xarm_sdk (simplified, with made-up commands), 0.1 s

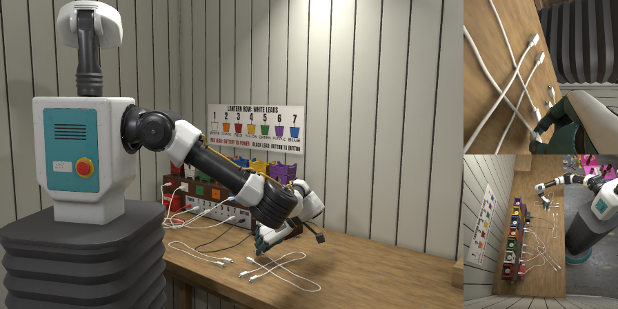R 327 -396 28, 40 49 -77, -77 64 0, 0, tips 15 37 124, 17 58 126, 6 45 64, -10 41 57, -21 41 52. Base. Camera -942 -571 530, 97 21 -14, 21 -98 0
arm.set_servo_cartesian([327.1, -396.2, 27.5, 179.7, 39.5, -129.9])
arm.set_gripper_position(0)
arm.move_thumb(15.0, 37.2, 124.1)
arm.move_index(16.7, 57.8, 126.2)
arm.move_middle(6.3, 44.7, 63.6)
arm.move_ring(-10.0, 40.7, 57.2)
arm.move_little(-21.4, 40.7, 51.9)
base.move(0.0, 0.0, 0.0)

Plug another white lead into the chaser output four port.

arm.set_servo_cartesian([352.5, -378.7, 53.8, 180.3, 38.0, -133.1])
arm.move_thumb(17.0, 49.7, 120.1)
arm.move_index(18.0, 43.9, 121.2)
arm.move_middle(6.3, 45.2, 63.0)
arm.move_ring(-10.0, 41.7, 56.2)
arm.move_little(-21.3, 41.5, 50.9)
base.move(0.0, 0.1, 0.0)
